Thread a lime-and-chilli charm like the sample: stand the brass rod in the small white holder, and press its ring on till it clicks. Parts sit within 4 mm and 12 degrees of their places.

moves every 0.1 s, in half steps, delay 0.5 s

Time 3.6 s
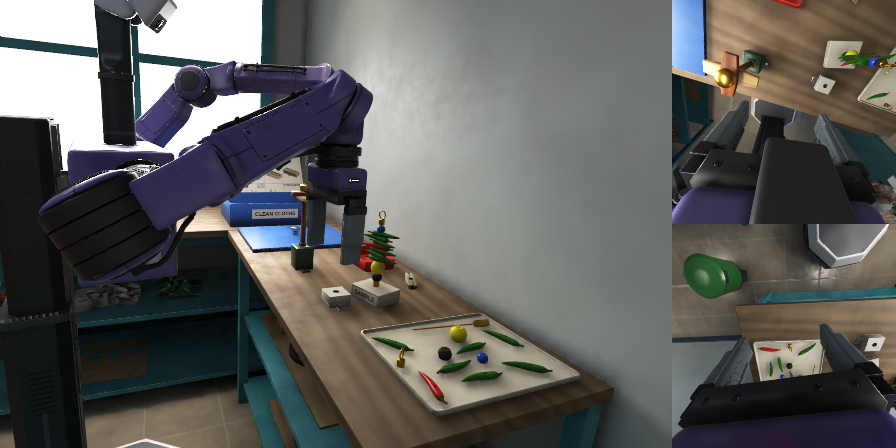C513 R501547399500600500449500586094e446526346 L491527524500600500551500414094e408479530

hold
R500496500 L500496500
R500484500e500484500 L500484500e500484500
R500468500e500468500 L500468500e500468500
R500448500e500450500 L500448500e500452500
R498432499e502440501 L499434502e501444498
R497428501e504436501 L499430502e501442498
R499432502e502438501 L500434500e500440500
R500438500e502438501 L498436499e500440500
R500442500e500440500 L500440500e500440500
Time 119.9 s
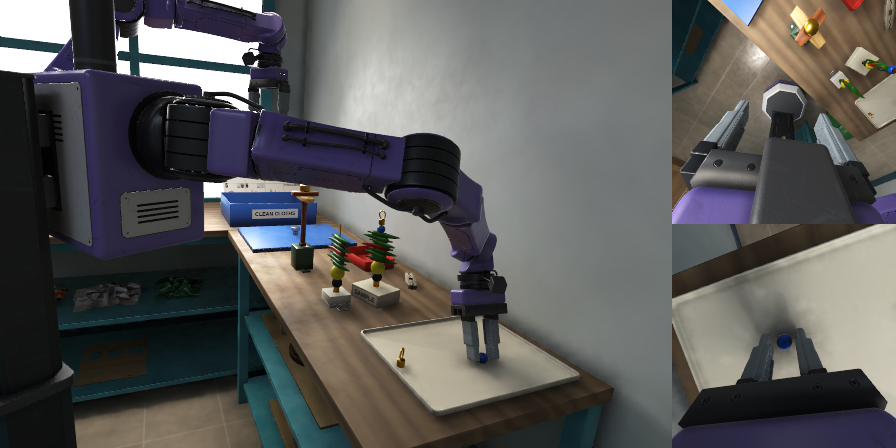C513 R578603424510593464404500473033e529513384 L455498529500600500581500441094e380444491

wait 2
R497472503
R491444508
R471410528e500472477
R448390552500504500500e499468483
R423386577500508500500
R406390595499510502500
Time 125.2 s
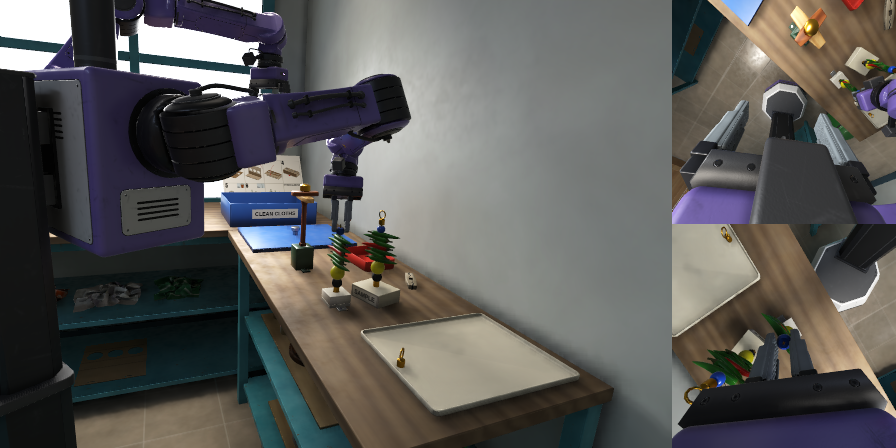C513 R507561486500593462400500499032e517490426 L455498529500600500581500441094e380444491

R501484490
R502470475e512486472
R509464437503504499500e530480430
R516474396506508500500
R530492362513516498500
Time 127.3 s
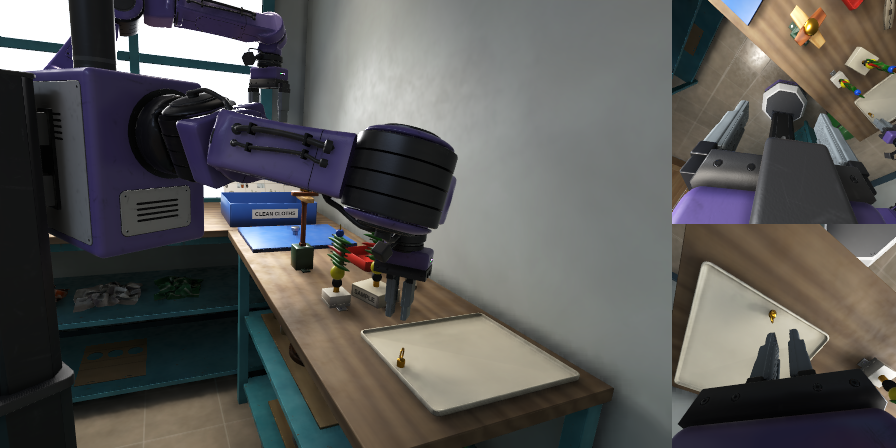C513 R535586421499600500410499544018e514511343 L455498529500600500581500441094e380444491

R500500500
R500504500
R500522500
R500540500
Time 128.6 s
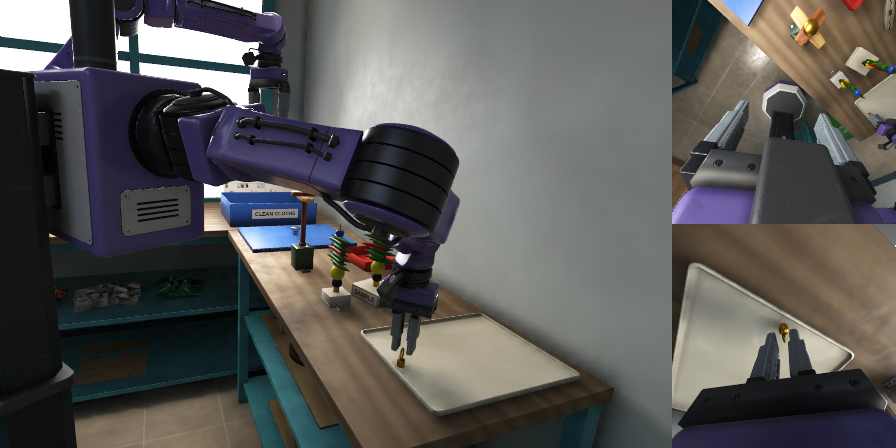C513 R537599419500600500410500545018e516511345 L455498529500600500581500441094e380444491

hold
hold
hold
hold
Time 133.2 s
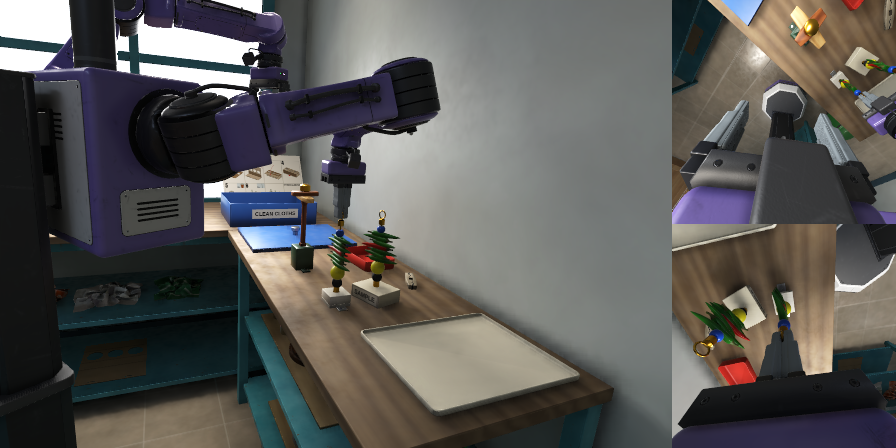C513 R506552488500600500408500461003e524486406 L455498529500600500581500441094e380444491

R500512500e503514503
R500514500
R500514500
R501520498
R501522498
R503526499
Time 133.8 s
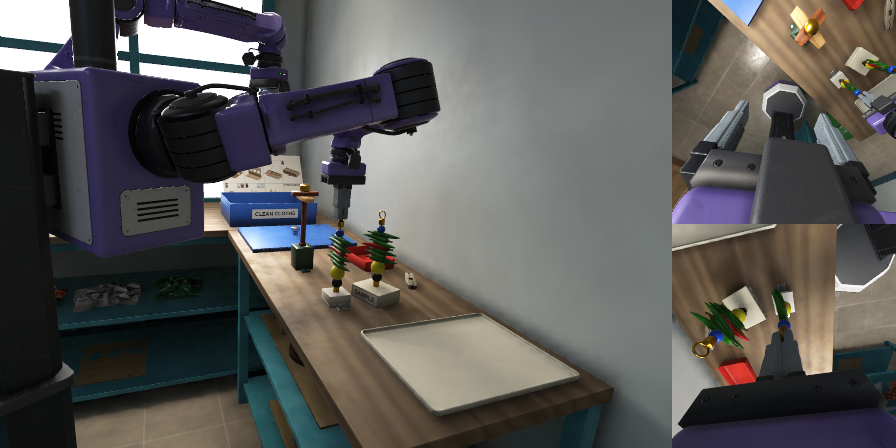C513 R506553488500600500408500461003e525487407 L455498529500600500581500441094e380444491

hold
hold
R503518499
R502510501
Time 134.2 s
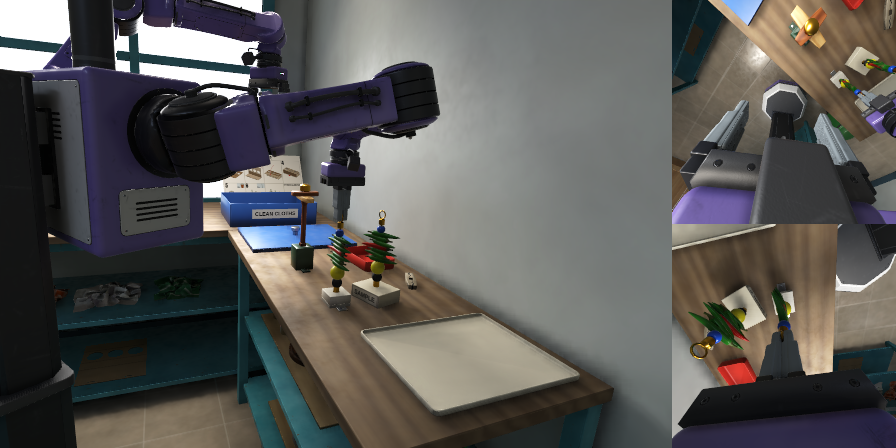C513 R506553488500600501408501460003e525488407 L455498529500600500581500441094e380444491

R502504501
R502498501
R503494499
R501492498
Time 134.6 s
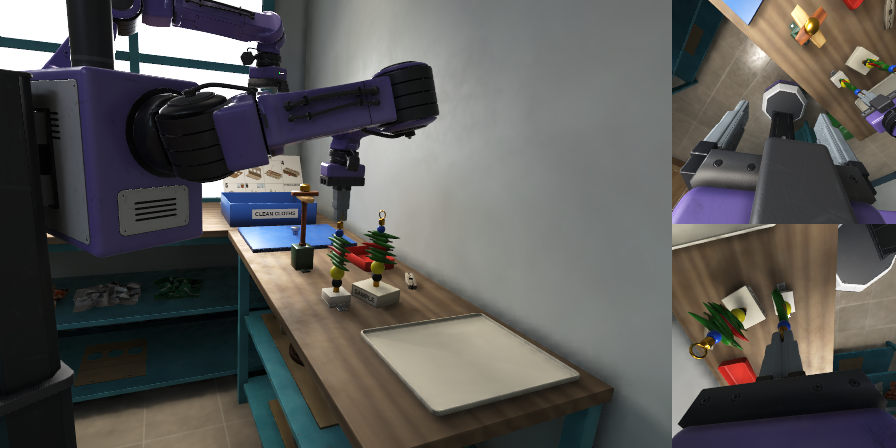C513 R506553488501600501408501461003e525488407 L454498529501600500581500441094e380444491

hold
R498492499
hold
hold
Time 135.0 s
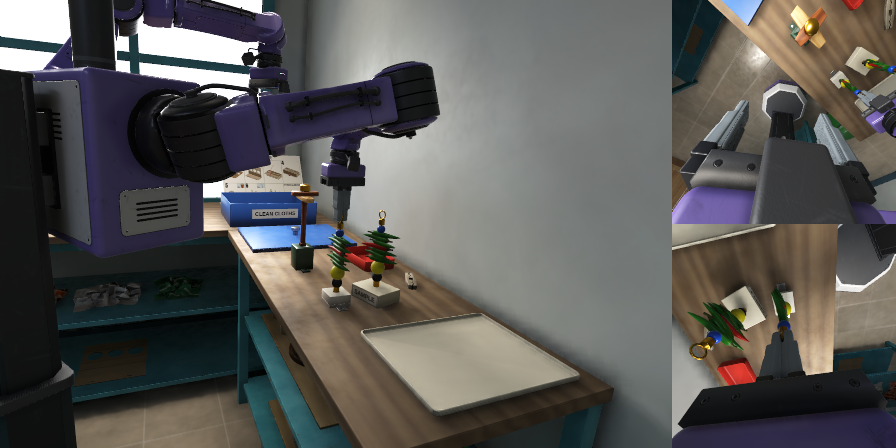C513 R506553488500600500408500461003e525487407 L455498529500600500581500441094e380444491

hold
R500502500
R500506500
hold
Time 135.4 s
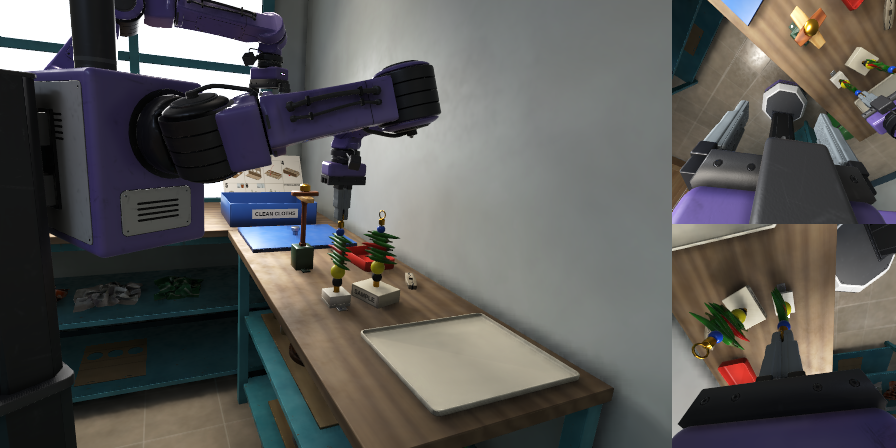C513 R506552488500600500408500461003e525487406 L455498529500600500581500441094e380444491

R500506500
hold
R500502500500500500515
hold
hold
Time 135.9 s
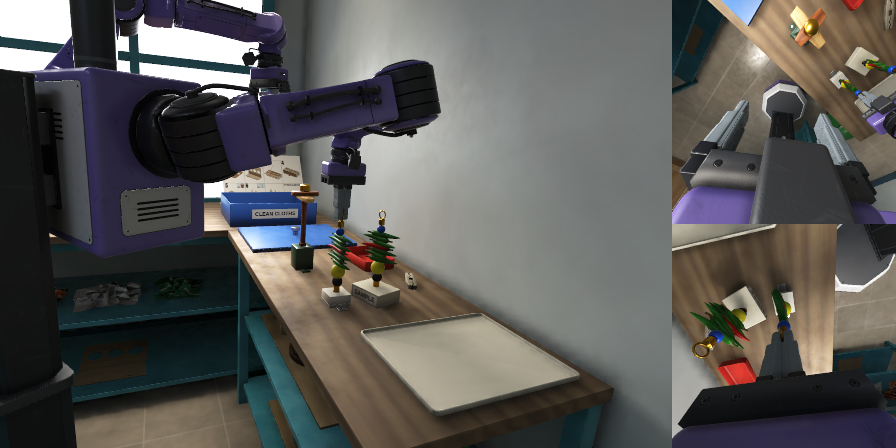C513 R506553488500600500408500461003e525487406 L455498529500600500581500441094e380444491

hold
hold
hold
R498488499
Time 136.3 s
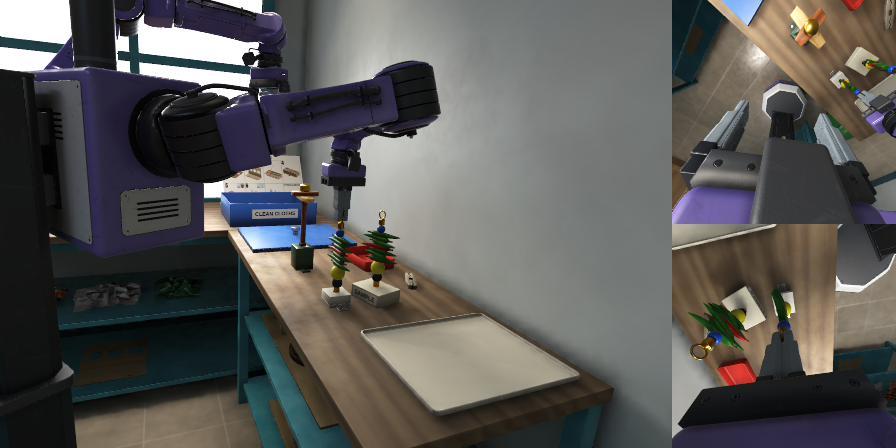C513 R507553488500600500408500461019e525487407 L455498529500600500581500441094e380444491

R498474499
R500452500
R499436497500500500522e494476494
R494424487e494472485
R486422474500500500537e496470473
R474428451e498470455
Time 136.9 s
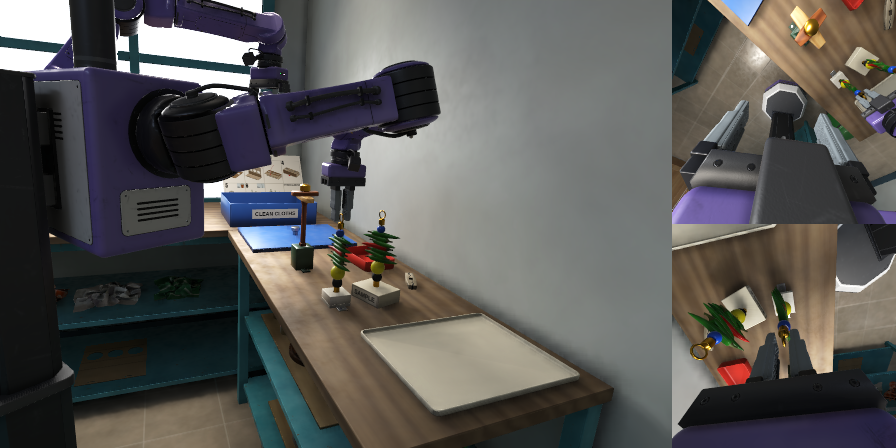C513 R506552488500600500408500461018e525487406 L455498529500600500581500441094e380444491

R464438431500500500525e501474441
R456450411e502480427
R451462403e502486420
R451476403e501492422
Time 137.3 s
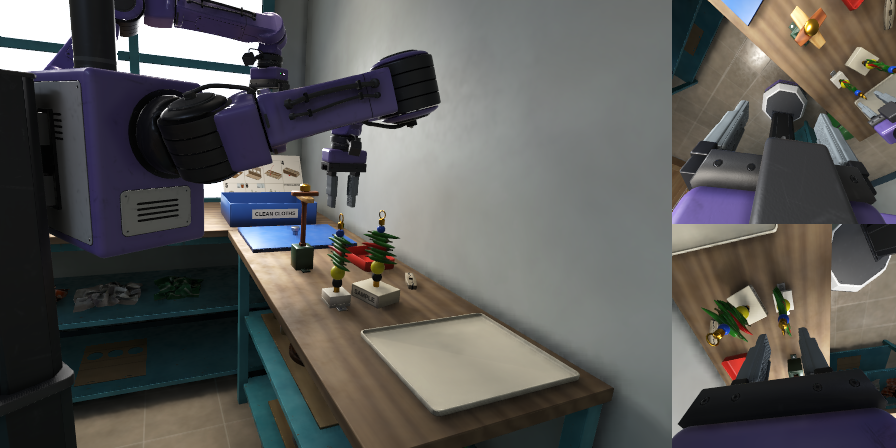C513 R506542487500600500408500461069e524483404 L455498529500600500581500441094e380444491

R454486412e502502433
R466494433
R476498454
hold
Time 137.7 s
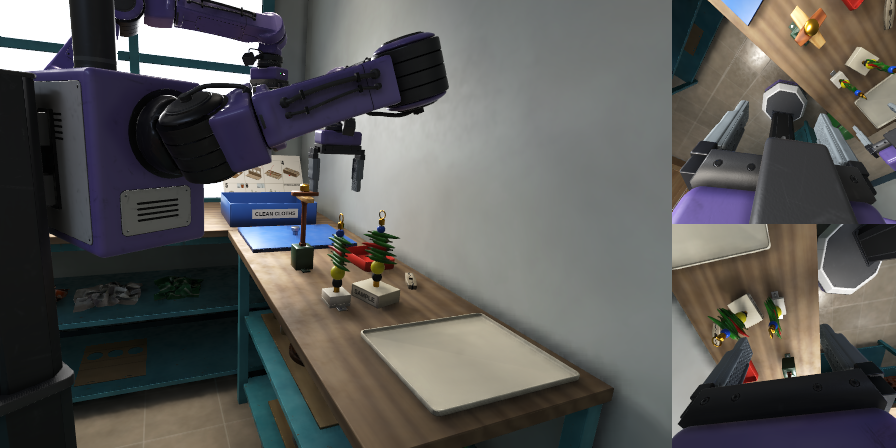C513 R500533475500600501408501461094e524479394 L455498529500600500581500441094e380444491

hold
hold
hold
hold
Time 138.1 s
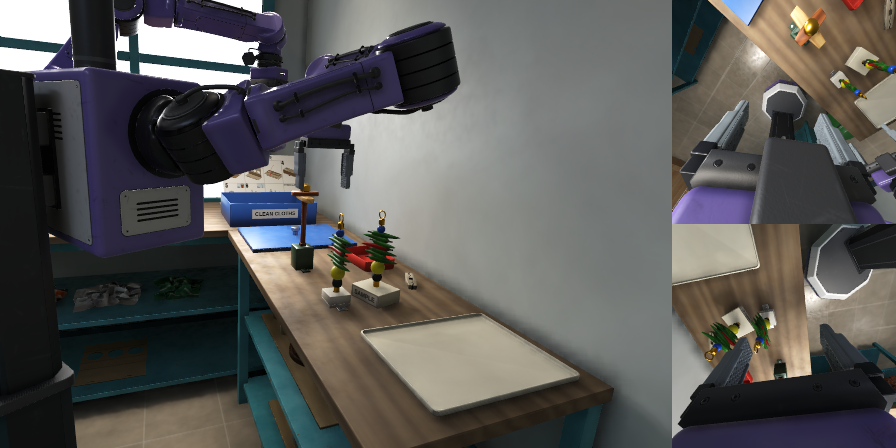C513 R494531463500600501408501461094e525479385 L455498529500600500581500441094e380444491

hold
hold
hold
hold
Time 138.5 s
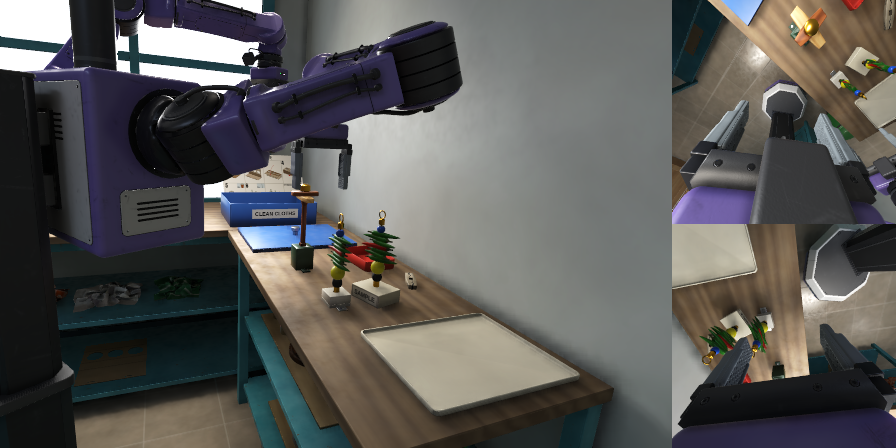C513 R494531462500600500408500461094e525480384 L455498529500600500581500441094e380444491

hold
hold
hold
hold
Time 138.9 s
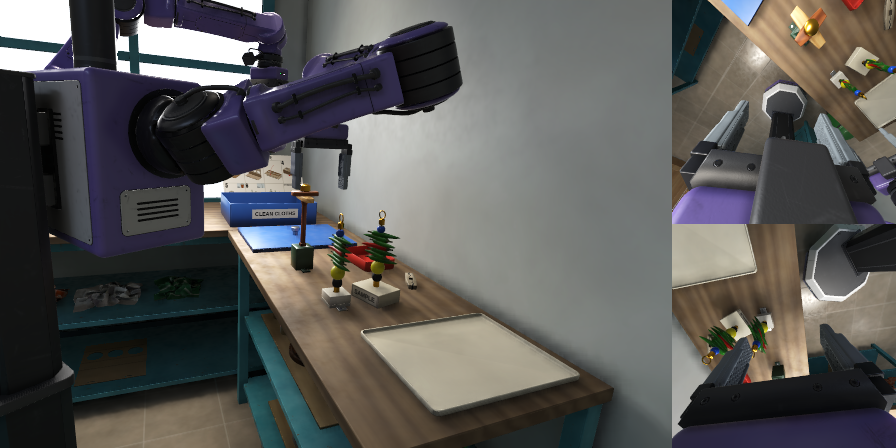C513 R494531462500600500408500461094e525479384 L455498529500600500581500441094e380444491

hold
hold
hold
hold
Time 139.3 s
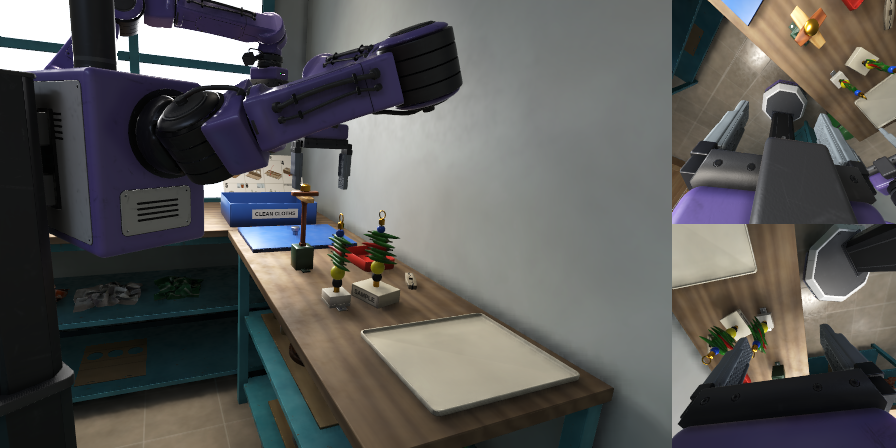C513 R494531462500600500408500461094e525479384 L455498529500600500581500441094e380444491

done
